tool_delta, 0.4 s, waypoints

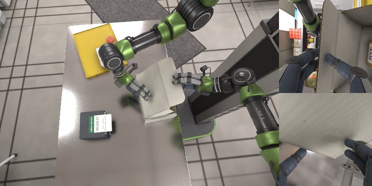R 12 663 233, 66 58 -48, 46 -81 -35, 76, tips 0 -47 145, 12 46 146, -12 46 146. L 149 555 256, -99 -6 12, -6 100 -1, 0, tips 0 7 143, 12 -10 147, -12 -6 146. Base. Camera 764, 0 94 35, 100 -1 0

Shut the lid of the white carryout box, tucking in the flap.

R500500500498500502499t500500501i500501500m500500500 L503517496541501514500t500479488i500523488m500519490 B500500500
